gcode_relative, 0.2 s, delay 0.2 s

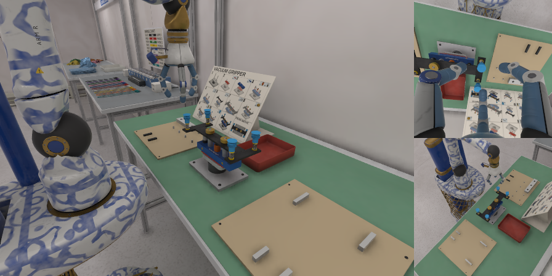R 389 52 1100, 0 3 -100, 34 94 3, 67, tips 0 -42 147, 36 21 146, -35 21 146. Base. Camera 92 -544 1269, 49 75 -44, 83 -56 -1

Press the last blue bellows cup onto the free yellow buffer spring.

G91 G1 X-8.4 Y0.3 Z7.4 A0.0 B0.0 C0.0 S79.5
